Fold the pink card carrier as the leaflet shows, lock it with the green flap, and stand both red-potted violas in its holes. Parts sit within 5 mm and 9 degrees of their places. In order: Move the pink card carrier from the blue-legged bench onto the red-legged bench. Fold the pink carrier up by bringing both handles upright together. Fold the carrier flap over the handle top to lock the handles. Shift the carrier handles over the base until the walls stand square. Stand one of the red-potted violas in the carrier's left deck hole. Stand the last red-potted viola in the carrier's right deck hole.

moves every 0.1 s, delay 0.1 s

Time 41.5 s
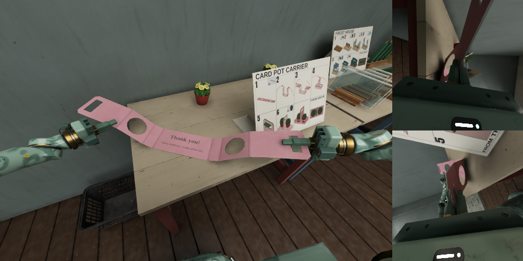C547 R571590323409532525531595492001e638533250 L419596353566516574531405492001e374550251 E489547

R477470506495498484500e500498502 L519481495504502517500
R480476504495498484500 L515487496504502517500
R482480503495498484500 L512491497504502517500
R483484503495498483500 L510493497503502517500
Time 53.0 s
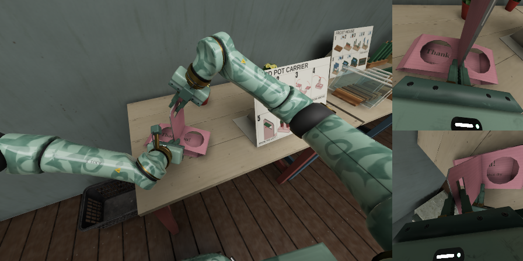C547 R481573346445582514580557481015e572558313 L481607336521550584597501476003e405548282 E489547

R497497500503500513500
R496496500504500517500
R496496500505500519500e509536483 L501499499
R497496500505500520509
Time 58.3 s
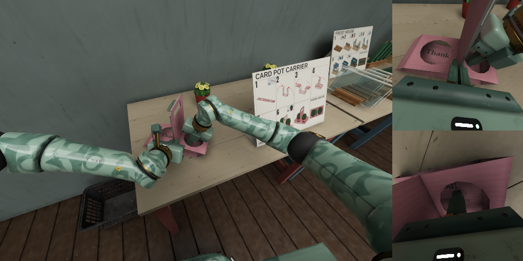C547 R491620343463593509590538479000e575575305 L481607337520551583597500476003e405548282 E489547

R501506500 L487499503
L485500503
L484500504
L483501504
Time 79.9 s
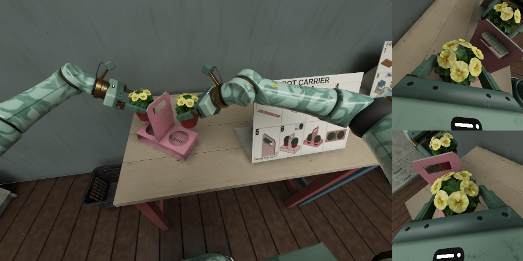C547 R489579349425558533541500591097e599549306 L451583362579557522527500404094e398549277 E489547

R480521486 L515513485500509500500
R485515489 L511510488500506500500
R490511492500499500500 L508507492500504500500
R495505495
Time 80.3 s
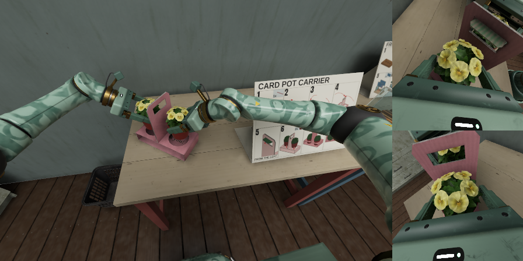C547 R481588343425558532539500592097e593556307 L457588356581557513515500401094e399552278 E489547

R499501498 L501500498500501500500
hold
hold
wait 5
L502503498
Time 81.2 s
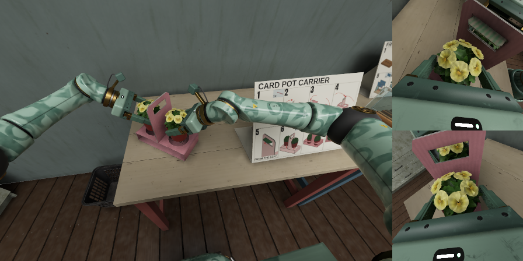C547 R480589343425558532539500592097e592557308 L457589356581557511514500401094e400553278 E489547

L504508497
L503514498
L502518499
L501520499
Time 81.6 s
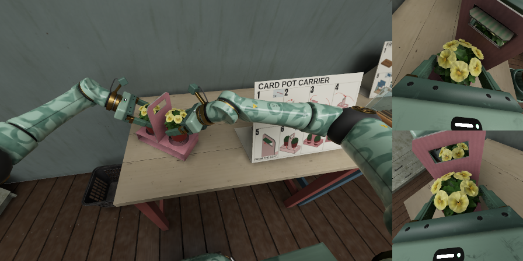C547 R480589343425558532539500592097e592557308 L458593355581557511514500401094e400555278 E489547

L501520498
L500517499
L500515499
L500511500
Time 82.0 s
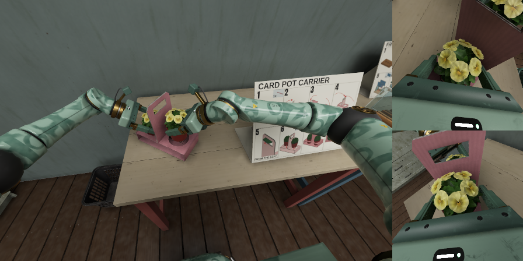C547 R480589343425558532539500592097e592557308 L458602355581557511514500401094e402559278 E489547

L500507500
L500503499
hold
hold
L500501499500500500515
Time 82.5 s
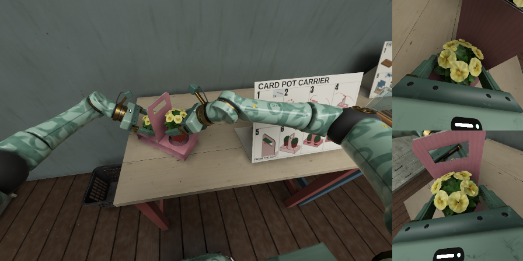C547 R480589343425558532539500592097e592557308 L458604355581557512514500401094e403560278 E489547

hold
hold
hold
R501501499
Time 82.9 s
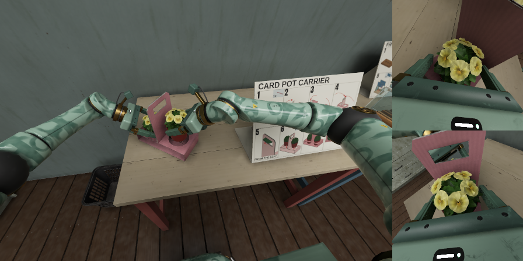C547 R480589343425558532539500592097e592557308 L458605355581557512514500401109e404561278 E489547

R500505499
R500511499
R500516499
R501520498e500509497 L495495499
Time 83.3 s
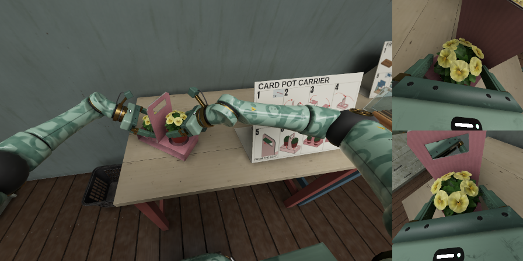C547 R480592343425558532539500592097e592558307 L458605355581557512514500401109e404561278 E489547

R500520498e499509497 L487488498
R500519498e499510497 L477479496
R500516499e499510497 L468470494
R500513499e499508497 L465461494
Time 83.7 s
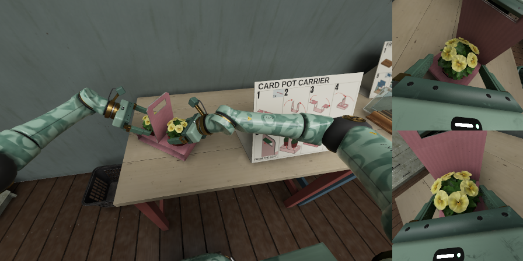C547 R480601342425558532539500592097e591562306 L452599354581557512514500401109e400558277 E489547

R500508499e499505498 L469455495
R501505498e500503499 L477457495
R501502499e500501500 L484465497
L491478498
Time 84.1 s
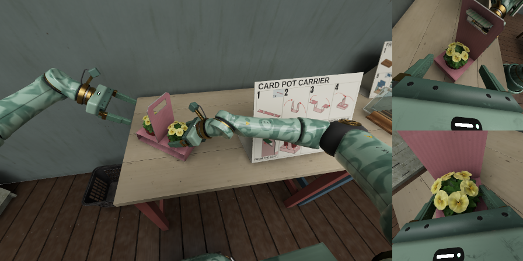C547 R480604342425558532539500592097e591565305 L440582352581557512514500401109e393549274 E489547

L496490499
hold
hold
L501499499
hold
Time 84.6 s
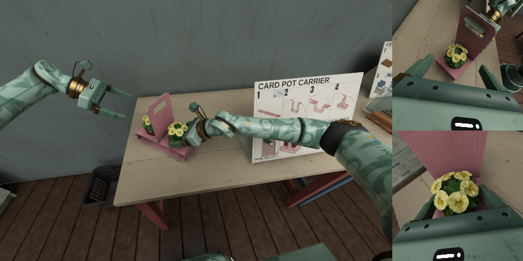C547 R480605342425558532539500592097e591565305 L438578352581557512514500401109e392546273 E489547

hold
R500499500500500500513
hold
hold
hold
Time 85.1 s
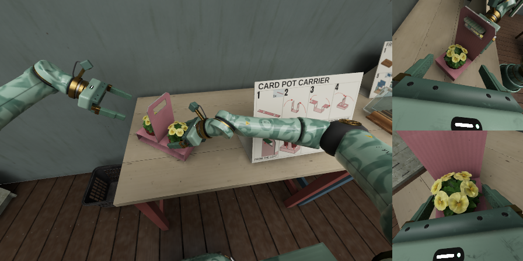C547 R480604342425558532539500592110e591565305 L438578352581557512514500401109e392546273 E489547

R505496497
R512489494
R522479490
R530470486
R532463485
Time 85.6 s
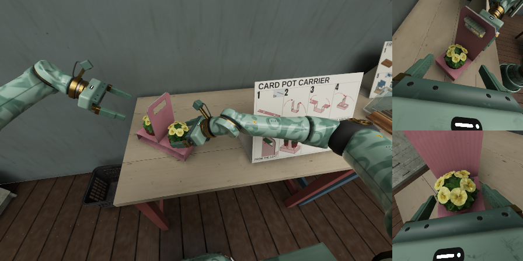C547 R485600340425558532539500592110e596562304 L438578352581557512514500401109e392546273 E489547

R529456487e530471488
R522458489e523472491
R515465492e516479493
R508478495e509488496
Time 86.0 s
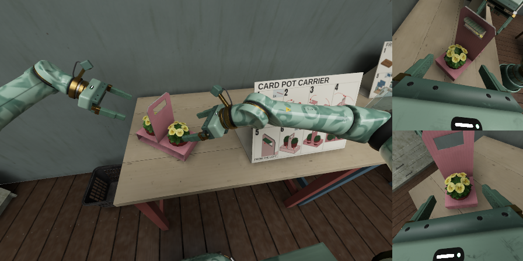C547 R497584335425557532539500592110e608552299 L438578352581557512514500401109e392546273 E489547

R503489498e503492499
R501497499e501498500
hold
hold
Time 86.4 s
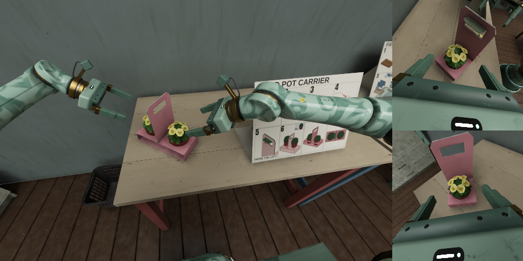C547 R499578334425558532539500592110e610548298 L438578352581557512514500401109e392546273 E489547

hold
hold
hold
hold
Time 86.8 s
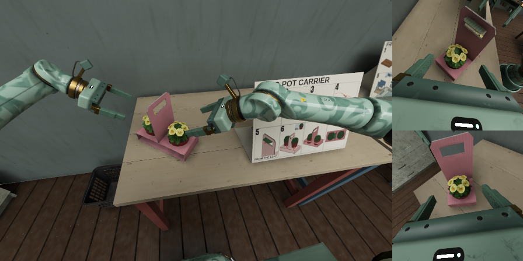C547 R499578334425558532539500592110e610548298 L438578352581557512514500401109e391546273 E489547

hold
hold
hold
hold
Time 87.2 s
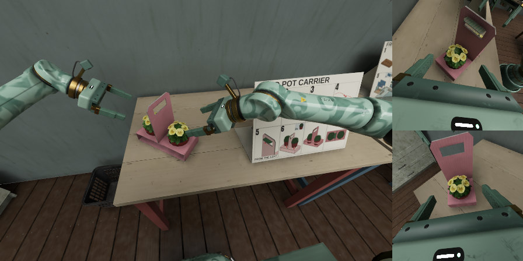C547 R499578334425558532539500592110e610548298 L438578352581557512514500401109e391546273 E489547

done
